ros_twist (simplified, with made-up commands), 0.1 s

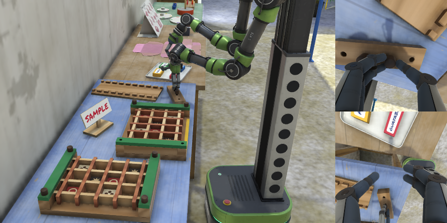R 438 -391 149, -1 0 -100, -99 -15 0, 48, tips 0 -33 145, 12 32 147, -12 32 147. L 453 -144 63, 0 0 -100, 17 -99 0, 18, tips 0 17 146, 12 -18 146, -12 -17 147. Base. Camera 566 1769 914, -3 -88 -47, -100 3 1

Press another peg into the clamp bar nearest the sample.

right_twist: {linear: {x: 0.000, y: 0.000, z: 0.000}, angular: {x: 0.00, y: 0.00, z: 0.00}}
right_gripper: {position: 0.048}
right_thumb: {thumb_x: 0.000, thumb_y: 0.000, thumb_z: 0.000}
right_index: {index_x: 0.000, index_y: 0.000, index_z: 0.000}
right_middle: {middle_x: 0.000, middle_y: 0.000, middle_z: 0.000}
left_twist: {linear: {x: 0.000, y: 0.000, z: 0.000}, angular: {x: 0.00, y: 0.00, z: 0.00}}
left_gripper: {position: 0.002}
left_thumb: {thumb_x: 0.000, thumb_y: 0.038, thumb_z: -0.009}
left_index: {index_x: 0.000, index_y: 0.030, index_z: 0.001}
left_middle: {middle_x: 0.000, middle_y: -0.030, middle_z: 0.002}
cmd_vel: {linear: {x: 0.000, y: 0.000}, angular: {z: 0.00}}
